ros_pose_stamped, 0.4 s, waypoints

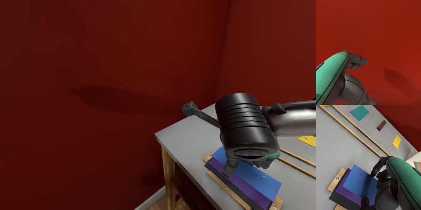R 475 -117 32, -1 -2 -100, 72 -70 0, 31, tips 15 16 108, 16 79 109, 6 45 63, -10 43 56, -22 42 50. L 340 349 333, 72 -40 -57, -43 -90 9, 96, tips 15 12 123, 21 -106 124, 4 -106 125, -13 -107 122, -28 -104 102. Base. Head 14 6. Camera 264 22 319, 86 23 -46, 22 -97 -9
right_pose: {position: {x: 0.4754, y: -0.1168, z: 0.0316}, orientation: {x: 0.921, y: 0.389, z: -0.009, w: 0.006}}
right_gripper: {position: 0.0311}
right_thumb: {thumb_x: 0.0151, thumb_y: 0.0157, thumb_z: 0.1079}
right_index: {index_x: 0.0158, index_y: 0.0788, index_z: 0.1086}
right_middle: {middle_x: 0.0061, middle_y: 0.0446, middle_z: 0.0632}
right_ring: {ring_x: -0.0102, ring_y: 0.0429, ring_z: 0.0561}
right_little: {little_x: -0.0221, little_y: 0.0421, little_z: 0.0505}
left_pose: {position: {x: 0.3397, y: 0.3490, z: 0.3331}, orientation: {x: 0.868, y: -0.173, z: 0.444, w: 0.141}}
left_gripper: {position: 0.0960}
left_thumb: {thumb_x: 0.0151, thumb_y: 0.0120, thumb_z: 0.1231}
left_index: {index_x: 0.0211, index_y: -0.1056, index_z: 0.1242}
left_middle: {middle_x: 0.0040, middle_y: -0.1062, middle_z: 0.1253}
left_ring: {ring_x: -0.0126, ring_y: -0.1069, ring_z: 0.1215}
left_little: {little_x: -0.0281, little_y: -0.1044, little_z: 0.1022}
base: {forward: 0.0000, left: 0.0000, turn_left: 0.000}
head: {pan: 0.236, tilt: 0.105}

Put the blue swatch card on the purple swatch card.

right_pose: {position: {x: 0.4733, y: -0.1166, z: 0.0297}, orientation: {x: 0.921, y: 0.389, z: -0.009, w: 0.006}}
right_gripper: {position: 0.0157}
right_thumb: {thumb_x: 0.0149, thumb_y: 0.0223, thumb_z: 0.1061}
right_index: {index_x: 0.0167, index_y: 0.0715, index_z: 0.1072}
right_middle: {middle_x: 0.0061, middle_y: 0.0442, middle_z: 0.0633}
right_ring: {ring_x: -0.0103, ring_y: 0.0431, ring_z: 0.0561}
right_little: {little_x: -0.0217, little_y: 0.0421, little_z: 0.0503}
left_pose: {position: {x: 0.3398, y: 0.3492, z: 0.3330}, orientation: {x: 0.868, y: -0.173, z: 0.444, w: 0.141}}
